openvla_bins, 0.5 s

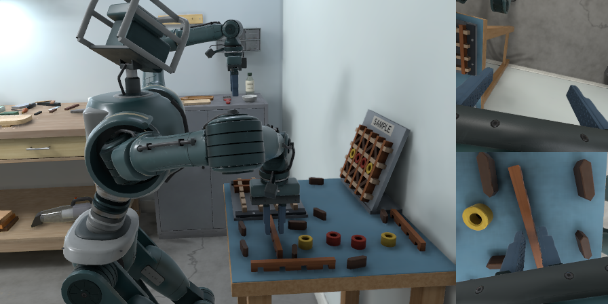R 111 183 967, 3 96 29, -100 4 -3, 21. L 23 -219 1429, 3 96 29, -4 -29 96, 110. Base. Camera 491, -3 -96 -29

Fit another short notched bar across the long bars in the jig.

128 132 130 128 128 128 1 128 128 128 128 128 128 255 128 128 128
